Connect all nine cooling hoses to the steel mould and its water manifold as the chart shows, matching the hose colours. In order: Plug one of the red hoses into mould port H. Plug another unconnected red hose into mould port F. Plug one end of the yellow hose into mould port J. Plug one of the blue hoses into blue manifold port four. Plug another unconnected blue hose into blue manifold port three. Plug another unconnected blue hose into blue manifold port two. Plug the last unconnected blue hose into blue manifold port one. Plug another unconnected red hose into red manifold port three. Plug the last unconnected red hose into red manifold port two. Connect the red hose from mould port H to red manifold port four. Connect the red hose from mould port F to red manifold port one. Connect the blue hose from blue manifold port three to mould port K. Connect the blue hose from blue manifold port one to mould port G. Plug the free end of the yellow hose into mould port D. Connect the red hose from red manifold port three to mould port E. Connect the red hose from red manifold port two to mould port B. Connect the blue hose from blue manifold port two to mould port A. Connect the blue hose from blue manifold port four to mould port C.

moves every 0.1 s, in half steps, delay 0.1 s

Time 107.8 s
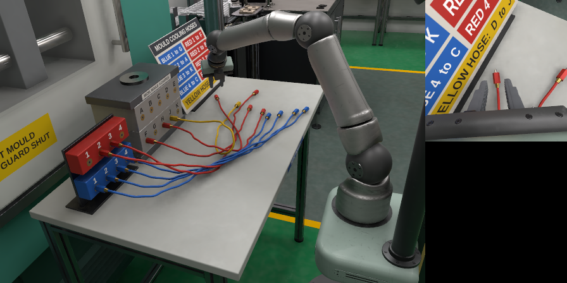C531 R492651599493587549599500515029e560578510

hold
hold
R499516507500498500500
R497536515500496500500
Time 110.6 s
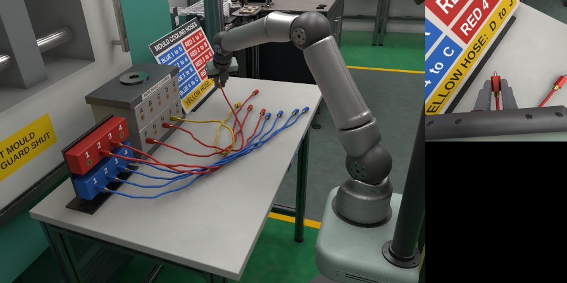C531 R496649600488587548597500524016e557577505

R529406462500486500500
R529420439500484500500
R526442418500484500500
R523462404500484500500
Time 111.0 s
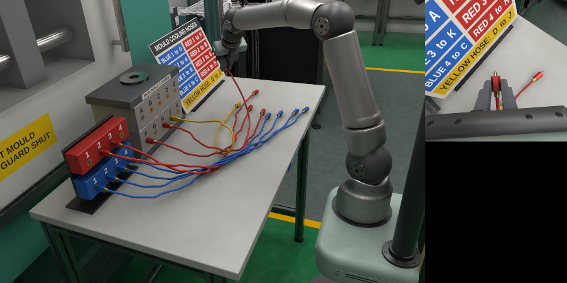C531 R501632592483586547594500534016e569569495

R521476396499484498500
R522480393497486499500
R519482392497486499500
R517482391499484498500
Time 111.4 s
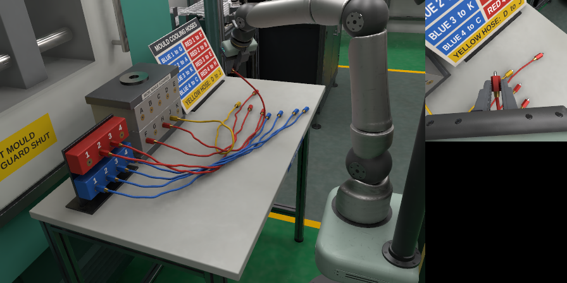C531 R507624566477586545589500546016e581563477

R512484391500484500500
R508484392498486501500
R500486391497484499500
R494486392499484498500
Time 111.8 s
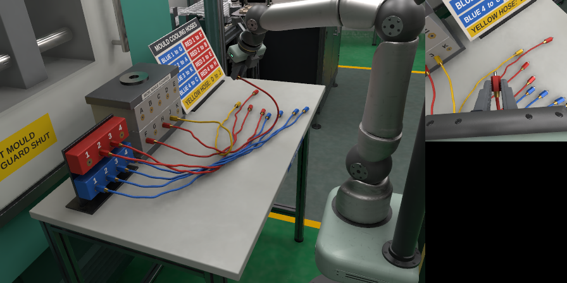C531 R509621542471586542583500556016e594562462

R485488392500484500500
R476490392498484501500
R468492394497486499500
R458494396499484498500
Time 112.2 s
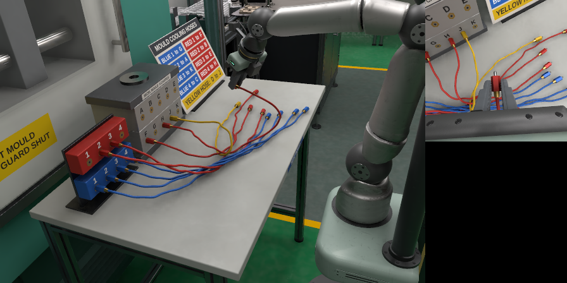C531 R505618518467586538575500566016e604564453

R449498400500484500500
R443500406498484501500
R436502410498484501500
R430504415500484500500
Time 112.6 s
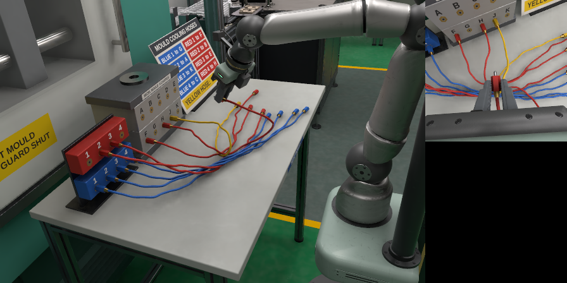C531 R494618496463587533567500575016e604564453

R420506423500484500500
R413510431498484501500
R406514444498484501500
R400518461501484502500
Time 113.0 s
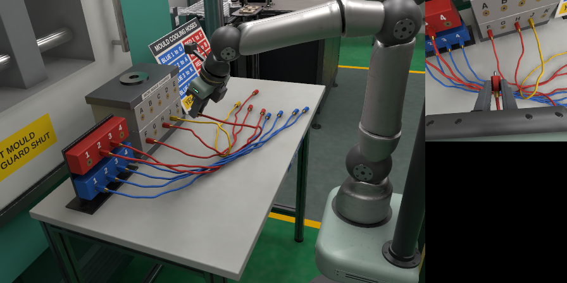C531 R476620480460587529557500582016e592562460

R394520475501484502500
R393522487498484501500
R396528497498484501500
R404534506501484502500
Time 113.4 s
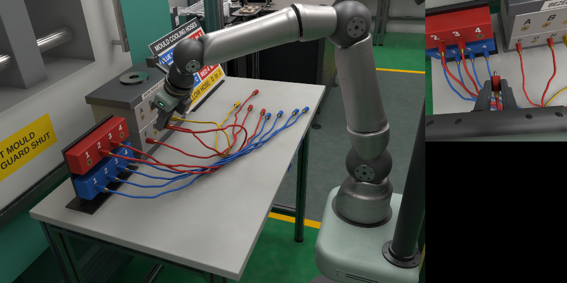C531 R452624475457587523547500588016e570565472

R423534512501490502500
R447532515
R471522513501498502500
R489510508
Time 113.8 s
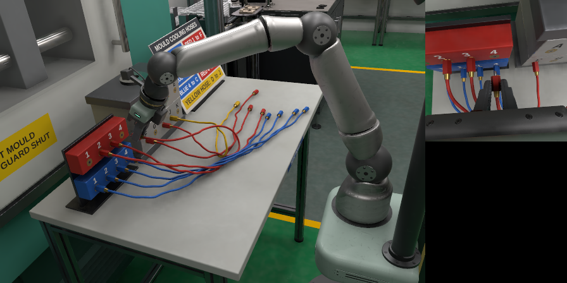C531 R437632477455587521542500591016e553571479

hold
hold
hold
hold
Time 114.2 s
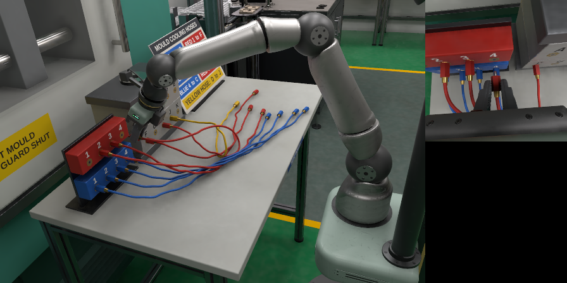C531 R437632478454586521541500591016e552571479

hold
R490500503
R481500508
R478500510
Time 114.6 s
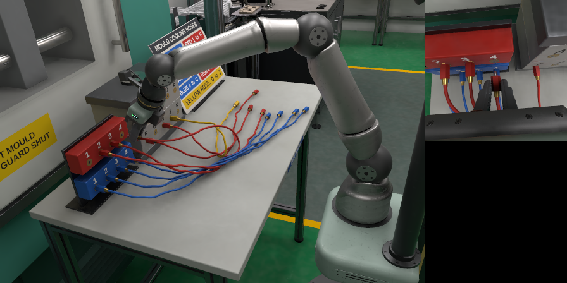C531 R436632478454586521541500591016e552572479

R481498508
R484500509
R486500508
R486498508
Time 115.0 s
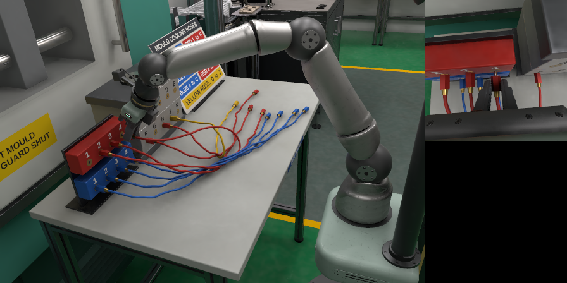C531 R432632480454587521541500591016e548574481

R483500507
R481500508
R481500508
R481500508500500504500
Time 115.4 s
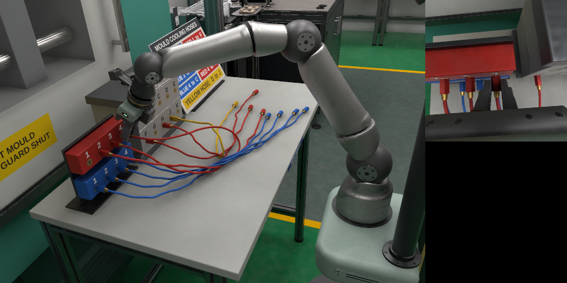C531 R430632481456587521541499591016e545576481

hold
hold
R490500503
R494500501
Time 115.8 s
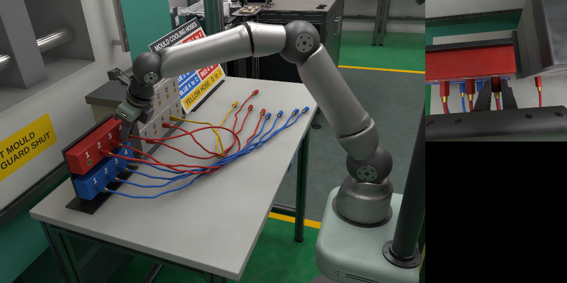C531 R429632481456587520541500591016e544576481

R498498501
R500498500
R504498498
hold
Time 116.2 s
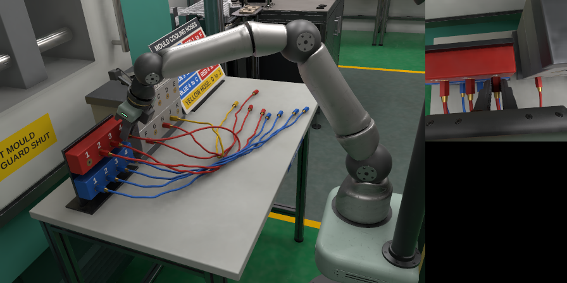C531 R429632481455587520541500591016e545575481

hold
R500500500
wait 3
R500500500500500500514
hold
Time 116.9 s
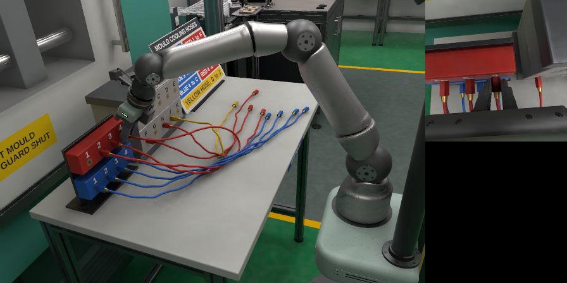C531 R429632481454586521541500591016e546575481

hold
hold
R505490497
R519470492500504500500
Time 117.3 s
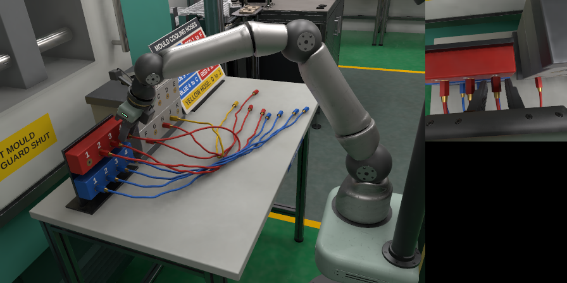C531 R429632481454586521541500591030e546575481

R534456500500510500500
R551458527500518500500
R562470557500526500500
R566486576500530500500
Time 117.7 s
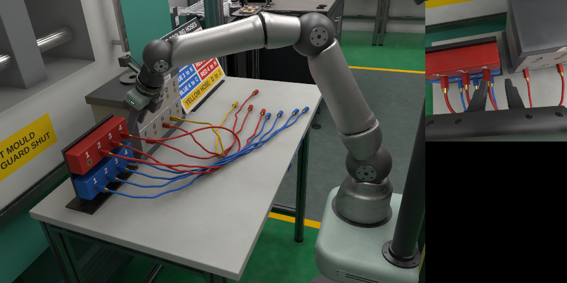C531 R436624483456586524548500588030e552572479

R563498584499532498500
R563502589499532498500
R565502588502530499500
R565500588502530499500
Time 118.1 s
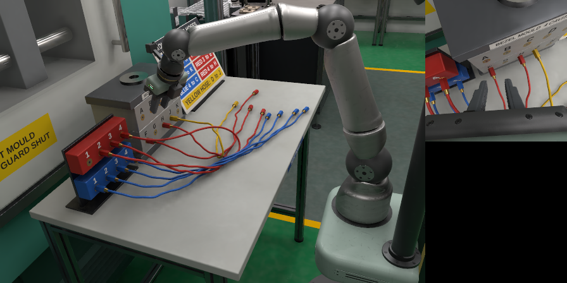C531 R452623503464586535569500572030e563567478

R563500589500530500500
R563502589500530500500
R564502586499532498500
R564502586499532498500
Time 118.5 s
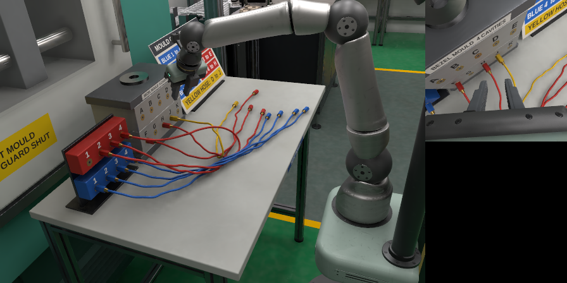C531 R465623520471586541582501557030e570565477

R565500588500530500500
R564500586502530499500
R562502587502530499500
R562502587500530500500
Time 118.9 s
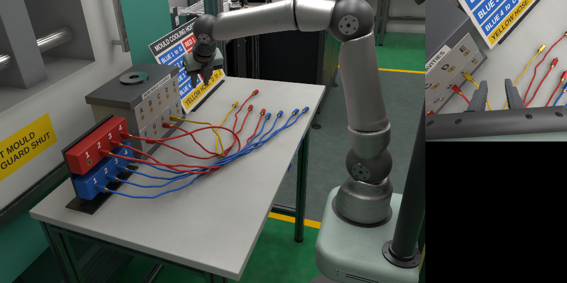C531 R481623542484586547594500533030e573565478

R564500586500530500500
R564500586500530500500
R564502586500530500500
R564502586500530500500
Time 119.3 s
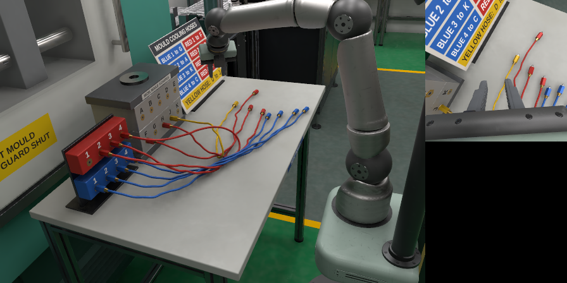C531 R495623561494587550599501510030e574565481

R562502587502530499500
R562506585502530499500e492510540
R562516582500530500500
R562528582500530500500
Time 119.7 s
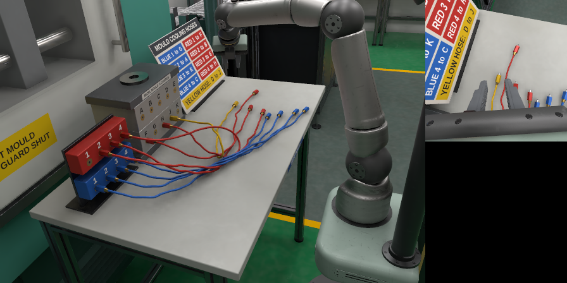C531 R508624577505587550600500490030e572567488

R554544575500530500500
R549560567500530500500
R545570558502530499500
R537578548502528499500
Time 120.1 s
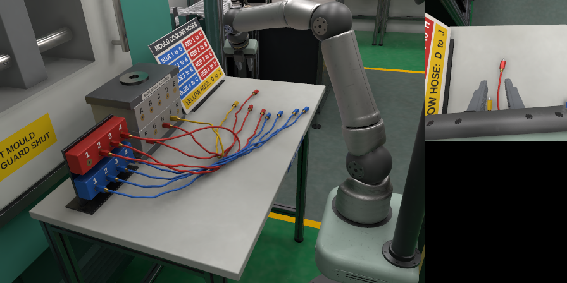C531 R522636596517587546593500464030e568570498

R530576539500526500500
R522558529500520500500
R515536519500512500500
R506514508
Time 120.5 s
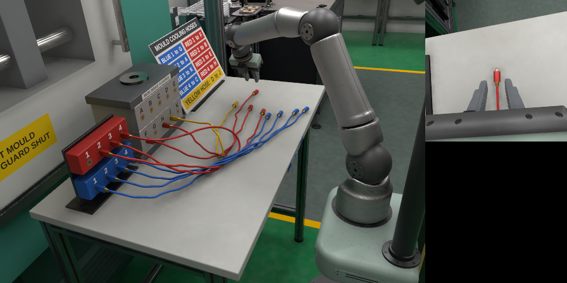C531 R528650604526587543586500449030e563576507

hold
R500500500
hold
R502508504500502500500
R506522511500504500500
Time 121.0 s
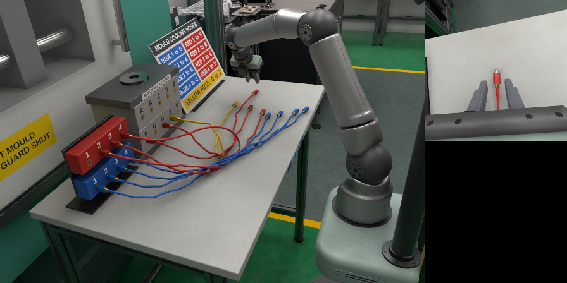C531 R528651604526587542585500448030e563577508

R509536516500504500500
R509546513500506500500
R506546508
R502540504
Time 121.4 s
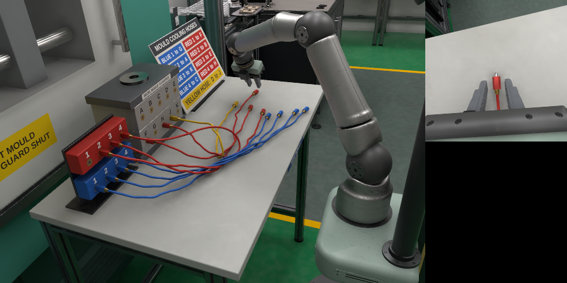C531 R530657607527587542584500445030e561579511

R500528500
R499516498
R500504500
hold
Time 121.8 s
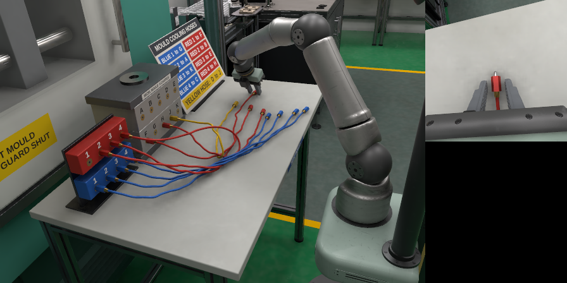C531 R530665607528587541583500444030e559580513

hold
R500500500500500500470
hold
hold
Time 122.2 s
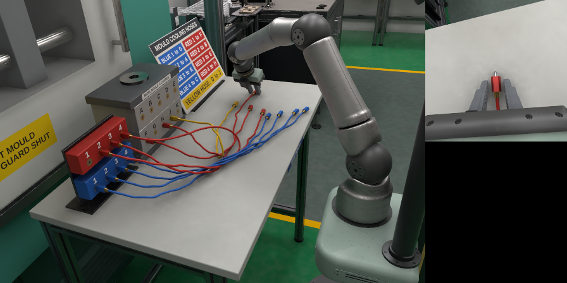C531 R530665607528587541583500444016e559581513

hold
R500490500
R500466500500498500500
R500440500500492500500
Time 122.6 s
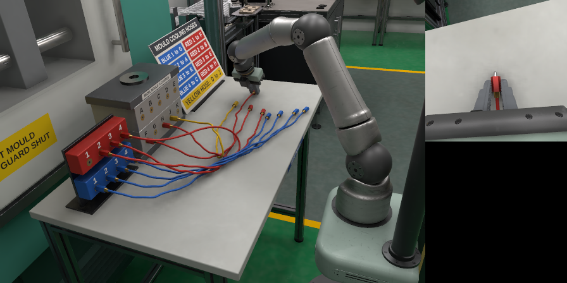C531 R530663607528587541583500445016e559580512

R500416500500486500500e531478481
R498400496500482500500
R497396490500478500500
R493404474500478500500
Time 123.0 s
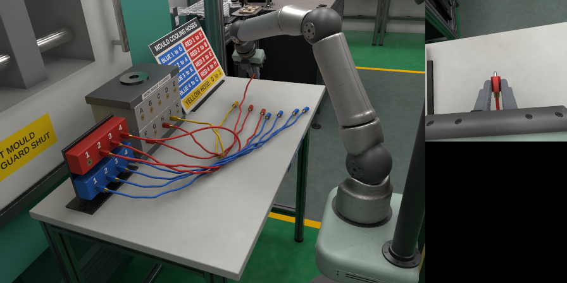C531 R530644607522587544589500455016e565576508

R490420447500478500500
R485440422500478500500
R483462405499478498500
R481478397499478498500
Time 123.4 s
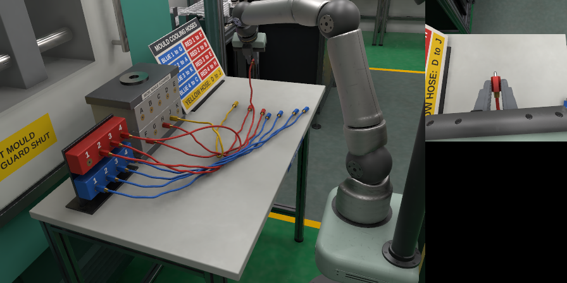C531 R528629596515587548595501469016e572569496

R480484395500478500500
R480484395498478501500
R481484397498478501500
R481486397500478500500
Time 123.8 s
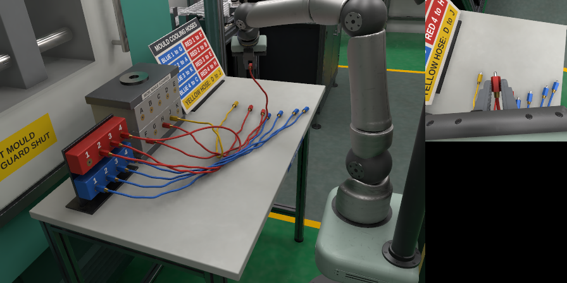C531 R523624570506586550599500488016e581563479

R478486396499478498500
R475486395497478499500
R472486397498478501500
R470488398498478501500
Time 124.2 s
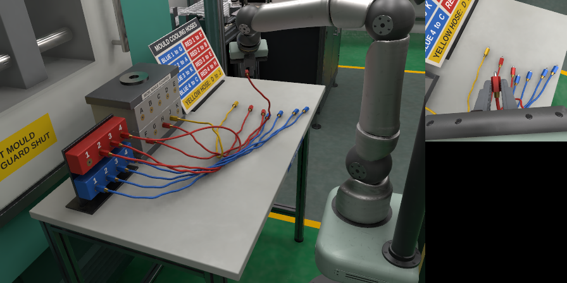C531 R518621547497586550600500505016e590562465

R468490397499478498500
R466492398499478498500
R461494398498478501500
R458494400498478501500e514504479
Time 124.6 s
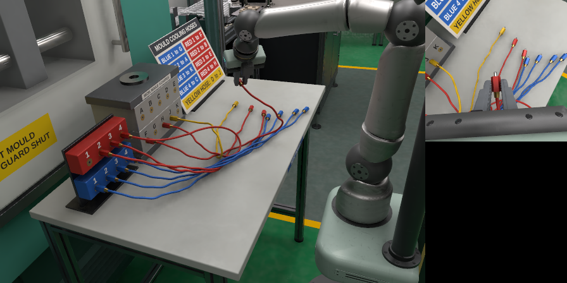C531 R511619527490586549598499520016e597563457

R454494402500478500500
R452496403500478500500
R451498404498478501500
R448498403498478501500
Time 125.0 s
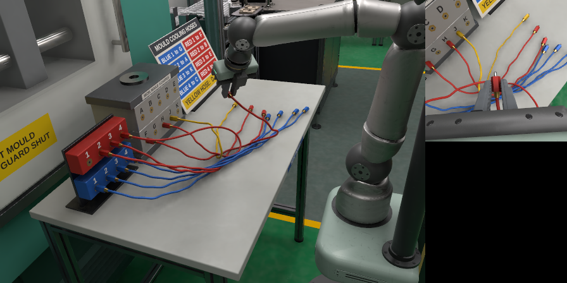C531 R500618502481586547592500538016e599563454

R446500404500476500500
R444500405500476500500
R444500405500478500500
R444500405498478501500
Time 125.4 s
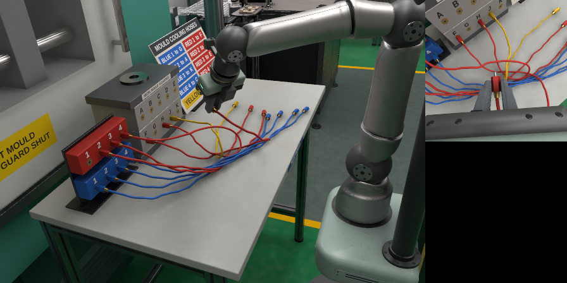C531 R489618484474586543585500552016e595563457

R443502406498476501500
R438502411500476500500
R433504413500478500500
R425506420498478501500
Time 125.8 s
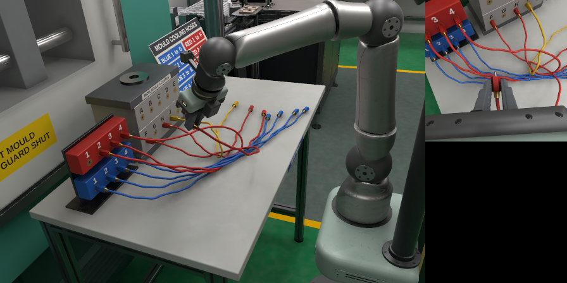C531 R475618461466586537573499568016e583563463

R418510428498476501500
R410514442500476500500
R401518460500478500500
R396520476499478503500
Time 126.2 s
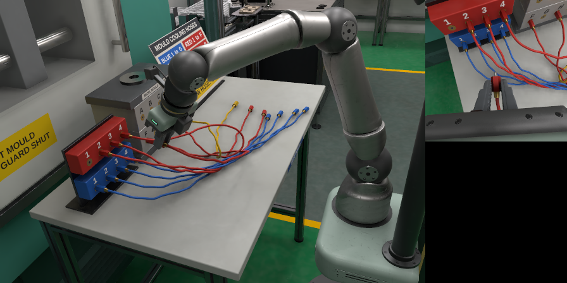C531 R456620446461587531561499580016e562567470

R395522486499476503500
R398526496499478503500e414548512
R405532505501480502500e422550515
R422534510501482502500e439544510
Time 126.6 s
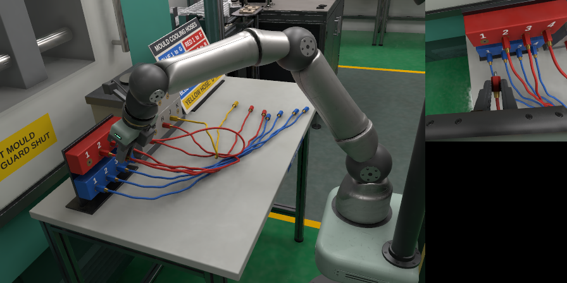C531 R436625443457587524548500588016e541577472

R444532514e460532506
R466524516e475518504
R486510508
hold
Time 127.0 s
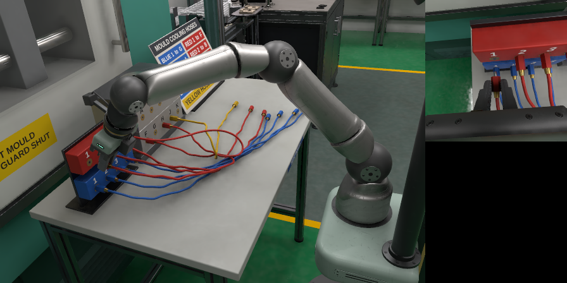C531 R423632446454587521541500591016e531585474

hold
hold
R490500507
R479500511
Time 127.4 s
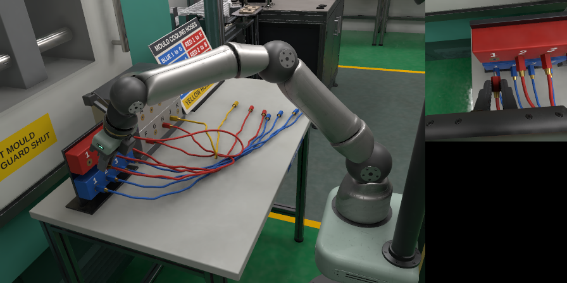C531 R422632446454586521541500591016e530585474

R479502511
R483500507
R485498506
R483500507
